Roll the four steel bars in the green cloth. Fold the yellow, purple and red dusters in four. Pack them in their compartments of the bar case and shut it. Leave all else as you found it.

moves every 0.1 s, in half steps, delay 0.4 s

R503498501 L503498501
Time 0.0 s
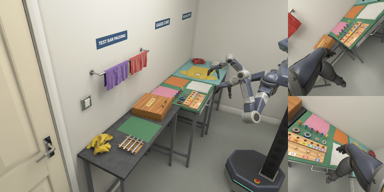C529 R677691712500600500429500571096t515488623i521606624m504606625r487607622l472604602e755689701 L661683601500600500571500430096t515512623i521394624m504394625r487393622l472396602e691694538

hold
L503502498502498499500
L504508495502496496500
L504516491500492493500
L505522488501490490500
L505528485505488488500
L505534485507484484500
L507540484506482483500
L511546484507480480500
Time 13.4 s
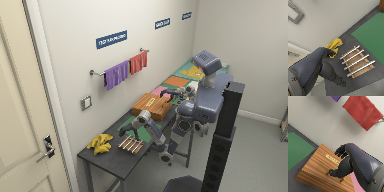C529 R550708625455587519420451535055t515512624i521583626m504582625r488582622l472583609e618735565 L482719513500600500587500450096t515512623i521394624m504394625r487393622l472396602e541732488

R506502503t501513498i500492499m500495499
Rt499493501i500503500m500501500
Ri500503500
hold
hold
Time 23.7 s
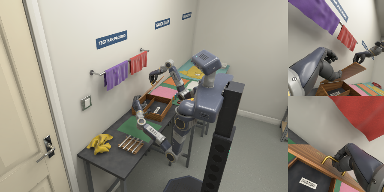C529 R522683654488599505409487539000t515540624i520550624m504549623r487549622l472553610e591701630 L501692594538505592570563468039t516477623i521424625m504422625r488423622l472420609e554734490

hold
hold
Rl502495498
R501496495 L500498496
L500496493
R501496495
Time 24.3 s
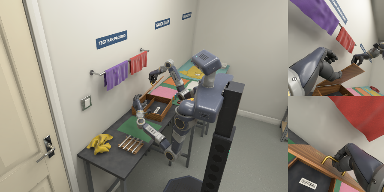C529 R522683654488599505409487539000t515540624i520549624m504549623r487549622l472553610e591700630 L502691596539500592571564470043t515482624i521424626m504424625r488423622l472421609e553734492

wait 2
L506498510i500501500m500501500l500501500
L512498525t500498500i500502500m500502500r500502500l500503500
L517498537t501494499i500503499m500501500
Rt502517494 L521498543t500497500i500503500m500503500r500503500
L522498550t500494500i500504500m500502500l500502500
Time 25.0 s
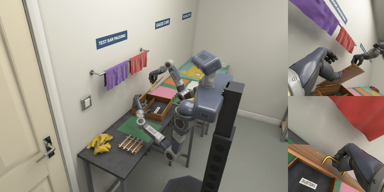C529 R522683654488599505409487539000t515540624i520549624m504549623r487549622l471553610e591700630 L502691596539500592571564470044t515482624i521424626m504424625r488423622l472421609e553734492

L522498550t501486497i500508499m500504499r500504500l500504500
Ri500491497m500499499 L522498545t500499500i500501500m499500500
L521498539t501492498i500506499m500504500r500505500l501505500
R501496495l503495498 L517498532t499504502i500501501m500502501r500503500
Rt502518493m500499500 L513498527t500501501i500502500m500504500r500503500l500503500
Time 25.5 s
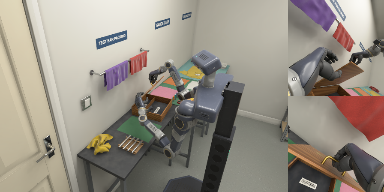C529 R522683654488599505409487539000t515540624i520549624m504549623r487549622l471553610e591700630 L507691608540500592570564470034t515476624i521429625m504427625r488427622l472424609e551732498

L511498519m500501500
L506498510t501490497i500506498m500503499
L504498502t500498500i500501500m500501500
Lt500492498i500504499m500502499
Lt501488496i500506498m500504499
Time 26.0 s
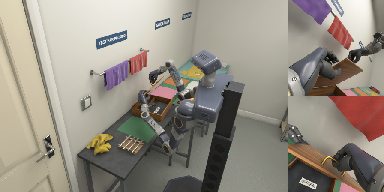C529 R522683654488599505409487539000t515540624i522549625m504549623r487549622l472553610e591700630 L511691618540500592570564470025t515472624i521433625m504430625r488432622l473430609e551731503

Lt499505501i500497501m500501501
L501498497t499509503i500499502m500502501r500504500l500505500
Rt503518493i498490495 Li500499502m500503501r500505500
Li500504500m500505500r500505500l500506500
Li500506500m500505500r500505500l501506500
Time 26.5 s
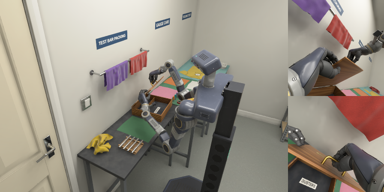C529 R522683654488599505409487539000t515540624i522549625m504548623r487549622l472553609e591700630 L512691620539500592571564470012t516463622i521439624m504434624r488433622l472431609e551730504

Li500505500m500505500r500505500l501506500
Li500505500m500505500r500505500l500506500
Li500501500m500505500r500505500l500506500
Lt500498500i500502500m500501500r500506500l500505500
Lt501493499i500503499m500501499r500501499l500501499
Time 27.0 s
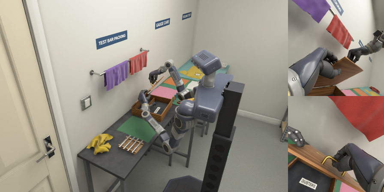C529 R522683654488599505409487539000t515540624i521549624m504548623r487548622l471553609e591700630 L512691620539500592571564470017t515472625i521440625m504439625r488439622l472438610e551730504

Lt501489497i500505498m500501498r500502499l501502499
Lt501488496i500506497m500502498r500503499
Ri499491496 Lm500502499r500501499l501501500
Li499506498m500503499r500502499
Lm500503500
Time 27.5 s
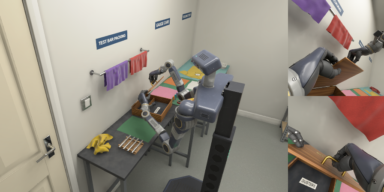C529 R522683653488599505409487539000t515540624i521549624m504548623r487548622l472553609e591701630 L511691620539500592570564470011t515470625i521444626m504443625r488444622l472444610e551730504

Lt500494499
Ll500501499
Lt501493498i500507498
R501496497500500500500t502514495i500493497l502497499
R499496498t501505499i500498499r500499500l501499500
Rt500499500i500501500m500501500r500501500l500501500
R496496498t500498500i500502500m500503500r500503500l500502500 Lt501492498m500504499l499500500
Rt500498499i500504500m500504500r500505500l499504500
Rt500498499i500505500m500505500r500505500l500505500 L502500496
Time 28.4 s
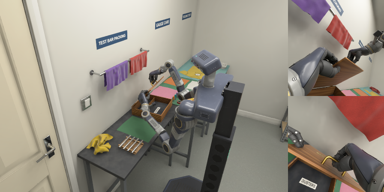C529 R522683653488599505409487539000t515540624i521549624m504548623r487548622l472553609e591701630 L511691620539500592570564470004t515464623i521445625m504444625r487444622l472444609e550730504

Rt500493499i500513501m500513502r500516501l500510500
R501498497t501492499m500512502r500514500
Rt501493499i500509501r500508499l500507500
Rt500499500m500504500r500503499l501505500
Rt500500501i500504500m500504500r500503500l501506500
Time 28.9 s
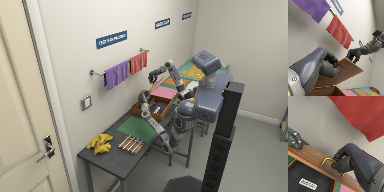C529 R521683654488599505409487539007t515532625i521554624m504553623r487554622l472557609e591700630 L512691620539500592570564470004t515465624i521446625m504445625r487445621l472444609e551730504

hold
hold
hold
hold
hold
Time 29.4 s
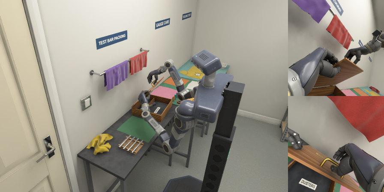C529 R521683654488599505409487539025t515526624i521565625m504565625r487566621l472568610e591700630 L512691620539500592570564470004t515465624i521446625m504446625r487445621l471444609e551730504

R501498497
R501492497
R501486497
R502478496
R504472495
R504468495
R504466495
R504478495
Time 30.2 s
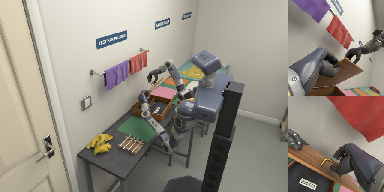C529 R521682654488599505409487539027t515526625i521568625m504567625r487568622l473570610e590699630 L512691620539500592570564470004t515465624i521446625m504446625r487445621l471444609e551730504

hold
R501498497
hold
hold
hold
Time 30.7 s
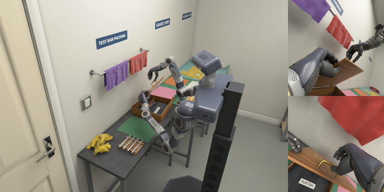C529 R522675653488599505409487539027t515526625i521568625m504567625r487568622l473570610e588694633 L512691620539500592570564470004t515465624i521446625m504446625r487445621l471444609e551730504

R506490494503500505500m500501500r500501500
R513482490506500510500t500499499i500501500m500502500r500502500l500501500
R521478485508500514500e519514501 Lt501490497i500505499m501503498r500501500l501500500
R528478481508500518500t500498500i500502500m500502500r500502500l500502500
R539486475507500517500
R549496469505500513500t500498500i500502500m500502500r500502500l500502500
R559502458506502510500e533532490
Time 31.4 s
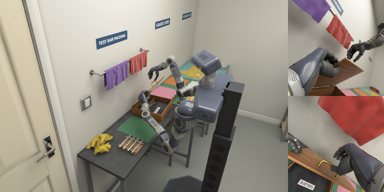C529 R523673653484598507410483539027t515526625i521568625m504568625r487569622l473571610e589695632 L512691620539500592570564470004t515465624i521446625m504446625r487445621l471444609e551730504

R565506453504504507500t500498500i500502500m500502500l500502500e550526498
R563508449501502506500e562520503
R555510451501502506500t500498500i500502500r500501500l500502500e566514501
R538516459499504498500e553504504
R524520465495504491500m500501500r500502500e538492510
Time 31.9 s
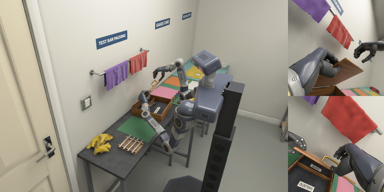C529 R534670646471595514413467538033t515523624i521570625m504571625r487572622l473573610e596703630 L512691620539500592570564470004t515465624i521446626m504446625r487445622l473444609e551730504

R513530467492504486500e535488512
R507538468492504486500e536488509
R504526479495504491500e522492506
R502508492498502497500e506496503
Re498498501
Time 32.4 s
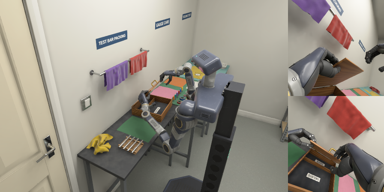C529 R547674635470594515415466541037t515521624i521573625m504572625r487573622l473575610e611705631 L512691620539500592570564470004t515465624i521447626m504446625r487445622l473444609e551730504

hold
hold
R500500496 L499496498
R500504493499500498500e511494503 L498494501501500497500
R499508491e518492503 L494492501500500496500
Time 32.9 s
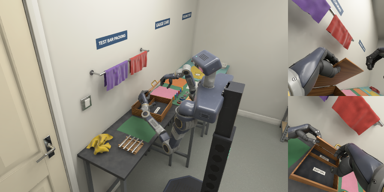C529 R548680631477597512414474544037t515521624i521573625m504573625r487574622l473575610e616704633 L512691620539500592570564470004t515465624i521447626m504446625r487445622l473444609e550731504

R499510491499500498500e515494503 L490488503499500494500
R498512489498502497500e510496501 L487486505497500490500
R498514489t500499500i500501500l500501500e512496500 L482484506496500489500
R498514489498502497500e513498502 L477480509495500487500
R498516489498500497500e513496502 L474478511494500485500
R498514489498500497500e511496503 L471478510493500483500
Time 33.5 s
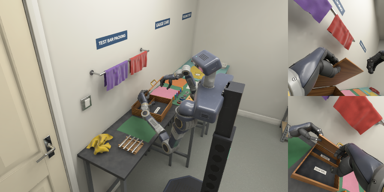C529 R548682630478597511414475544037t515521624i521573625m504573625r487574622l473575610e619703633 L510689621539499592572562469004t515465624i521447626m504446625r487445622l473444609e549730505

R498514489498502497500e510496501 L469480511492500482500
R498514489498502497500e510494501 L468480512491500480500
R498516489500500496500m500501500e511494503 L465480511491500480500
R497516488498500497500e509494504 L463482512492500482500
R498514489498502497500e509492504 L461482513492498479500
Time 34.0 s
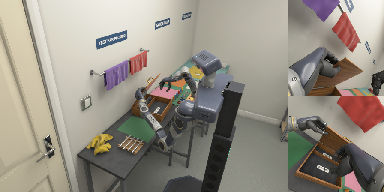C529 R547686627482598510414479546038t515520624i521574625m504573625r487574622l473576610e622702634 L504685624540499592580550466004t515465624i521447626m504446625r487445622l473444609e543728507

R498514489e511492503 L463486512492498479500
R499514487498500497500e506494503 L465488511492500482500
R499514487498500497500e501498502 L467490510493500483500
R498514489498502497500 L468490509493500483500
R497514490498502497500 L470492508494500485500
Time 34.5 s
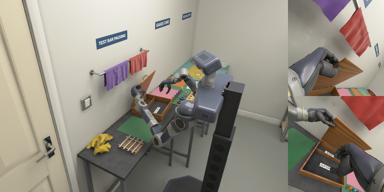C529 R546691625485599508414483547039t515520624i521574625m504574625r487574622l473576610e625700635 L494680628539500592587532463004t515465624i521446626m504446625r487445622l473444609e533722511

R497514488 L474494506495500487500
R497514488498500497500 L479496503496498489500
R498512489 L484496500498498492500
R500508493499502498500 L490496499497500495500
R500504493 L492498498498500497500
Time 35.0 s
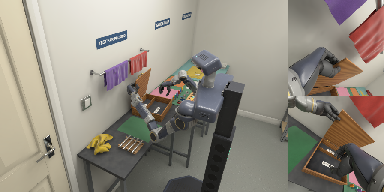C529 R546695623489599506414487549039t515520624i521574625m504574625r487574622l473576610e626700635 L485678632540500592591515461004t515465624i521446626m504446625r487445622l473444609e528717516

R499502494 L495498496t502489497i499506497m500502499
hold
hold
hold
L499498494
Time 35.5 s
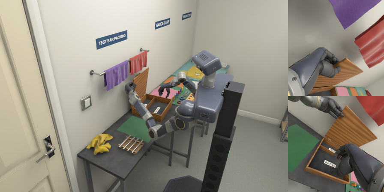C529 R546698621490599505414489550039t515520624i521574625m504574625r487574622l473576610e625701634 L481678634539500592592507461004t515465624i521446626m504446625r487445622l473444609e526714519

L494498494499500498500
L491500493500500496500
L490500494499500494500
L491498496
L492498498498500497500
L492498498497500495500
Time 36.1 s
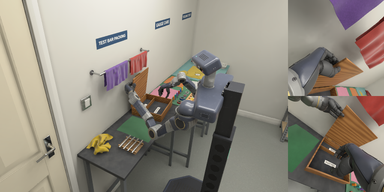C529 R545699621491599505414489550039t515520624i521574625m504574625r487574622l473576610e625701634 L480678634539500592592507461004t516465624i521446625m504445625r487445622l473444609e526713519

L492498498
L492500498500500496500
L490500499500500496500
L492500498498500497500
L492500498497500495500
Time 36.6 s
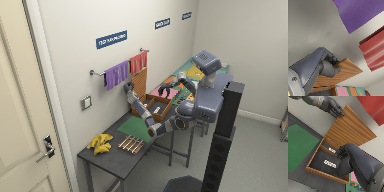C529 R545699621491599505414489550039t515520624i521574625m504574625r487574622l473576610e625701634 L478677634539500592592502461004t516465624i521446625m504445625r487445622l473444609e525712520

L492500498
L492500498498500497500
L488500500498500497500t501489496i500504499r501501500
L487500501499500494500
L488500500
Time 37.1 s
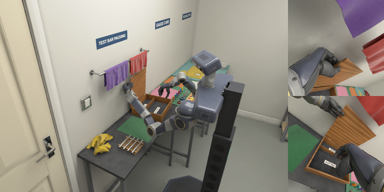C529 R545699621491599505414489550039t515520624i521574625m504574625r487574622l473576610e625701634 L476678635539500592592497461004t516465624i521446625m504445625r487445622l473444609e524710521

L491500501498500497500t501488496
L491500501498500497500
L491500501497498495500m500501500
L501498497500500500500
L502500496500500500500t501488496i500503499
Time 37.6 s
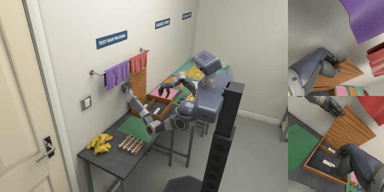C529 R545699621491599505414489550039t515520624i521574625m504574625r487574622l473576610e625701634 L473678636540499592592493460004t516466624i521447625m504446625r488445622l473444609e522708522

Lt501488496
hold
hold
hold
Lt501490497i499503499
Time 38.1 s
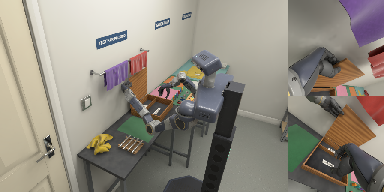C529 R545699621491599505414489550039t515520624i521574625m504574625r487574622l473576610e625701634 L472678637539500592592491461004t515466624i521447625m504446625r488445622l472444609e522707523

L500500496501500497500t500496499i500501500m500501500r500501500
Lt500501500i500499500m500499500r500499500l500499500
Lt500502500i500498500m500498500r500498500l500498500
Lt500503500i500497500m500496500r500496500l500497500
Li500497500l500497500
Lm500496500
Lt500498500m500496501
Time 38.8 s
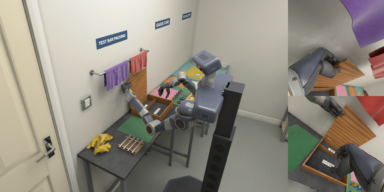C529 R545699621491599505414489550039t515520624i521574625m504574625r487574622l473576610e625701634 L472678636539499592591490461006t515467624i521447626m504446625r488444622l473443609e522707523

Lt500498500i500499500m500495501r500499500l500499500
Lt500502500i500492500m500487501r500493499l500493500
Li500492500m499486501
Lm499484501
Lm499485501
Lt500501500m499486501
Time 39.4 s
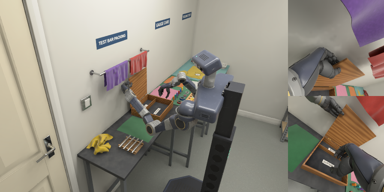C529 R545698621490599505414489550039t515520624i521574625m504574625r487574622l473576610e625701634 L473678636539500592591490461010t515468624i521443625m505444625r488440622l473439609e522707523

Lm499486502
Lr500501500
Lm500486502
Lm500486502
Lm500485502
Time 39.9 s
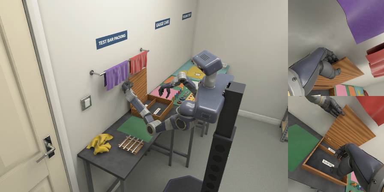C529 R546698621490599505414489550039t515520624i521574625m504574625r487574622l473576610e625701634 L474678636539500592592489461020t515471624i521435625m504438623r488434621l473432609e523707523

L484500493
L481500488m499485502
L474500476
L469500463
L463498450
L461498442
L469496455501500502500m500489501
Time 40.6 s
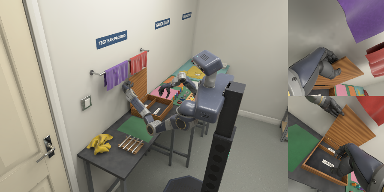C529 R546698621490599505414489550039t515520624i521574625m504574625r487574622l473576610e625701634 L475678636539500592591489461022t515472624i521435625m504435625r488434621l473432609e523708522

hold
L489496493m500491501
Lm501492501
L490496492i500499500m501493501r499499500l500499500
L495498480
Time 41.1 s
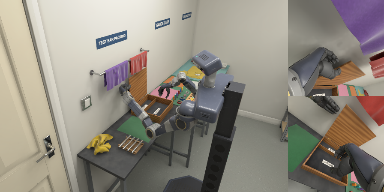C529 R545698621490599505414489550039t515520624i521574625m504574625r487574622l473576610e624701634 L469678626539500592591489461023t515472624i521435625m503431626r488434621l473432609e521711517

L502500464t500501500m500494500r500499500
L513506451m500497499
L522508443499502503500m500505499
L525510439491502508500m500508499
L518512440481504511500
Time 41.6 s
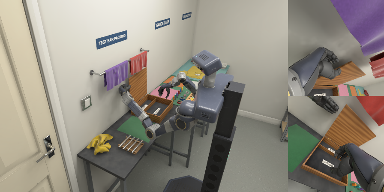C529 R545699621491599505414489550039t515520624i521574625m504574625r487574622l473576610e624701634 L469678624539500592592489462026t515472624i521434625m504427627r487434621l473432609e522713515

L513516444478504513500m500504500
L510518446478504513500
L509520448478504513500m500501500
L507522449476504514500
L507522452476504514500
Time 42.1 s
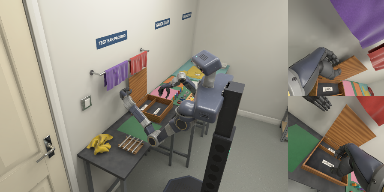C529 R545698621490599505414489550039t515520624i521574625m504574625r487574622l473576610e625701634 L473682610539508592592491461024t515473624i521434625m504432625r488433621l473432609e525719508

L506524455476504514500
L504526456476504514500
L501526455478504513500
L501524455478504513500
L500524453476504514500
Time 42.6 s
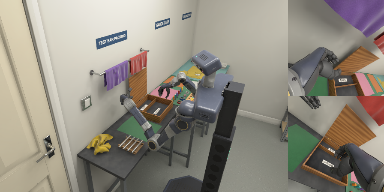C529 R545699621491599505414489550039t515520624i521574625m504574625r487574622l473576610e625701634 L475689596539533586592493461024t515473624i521434625m504434625r488433621l473432609e524721501

L499526454476504514500
L499526454478504513500
L500526453478504513500
L500528453476504514500
L499528454476502514500
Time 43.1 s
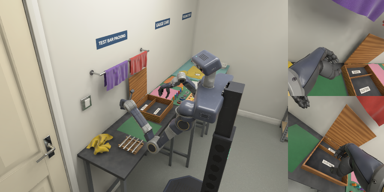C529 R545699621491599505414489550039t515520624i521574625m504574625r487574622l473576610e625701634 L475697584536556575591496459024t515473624i521434625m504434625r488433621l473432609e523722497

L497528455476502514500
L497528455476504514500
L497530455478504513500
L497532455478504513500
L497532455476502514500e503504477
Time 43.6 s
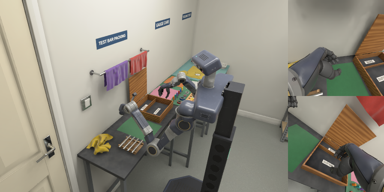C529 R545699621491599505414489550039t515520624i521574625m504574625r487574622l473576610e625701634 L474705571529575559590499457024t515473624i521434625m504434625r488433621l473432609e523723492

L495532456476502514500
L495532456478504513500
L495532456477504511500
L494532457476502514500
L494534457476502514500
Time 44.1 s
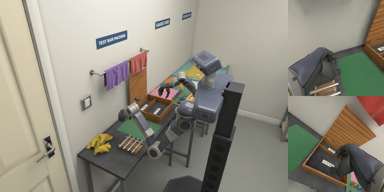C529 R545699621491599505414489550039t515520624i521574625m504574625r487574622l473576610e625701634 L473715559520589540589500455024t515473624i521434625m504434625r488433621l473432609e525725487

L491536457476504514500
L491534461478504513500
L493530465481502511500
L494524471484502509500
L493518476488502507500
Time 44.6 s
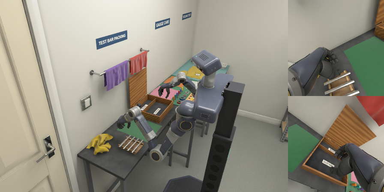C529 R545699621491599505414489550039t515520624i521574625m504574625r487574622l473576610e625701634 L471724546509598519588501452024t515473624i521434625m504434625r488433621l473432609e529727483

L496512486493500504500
hold
hold
hold
hold
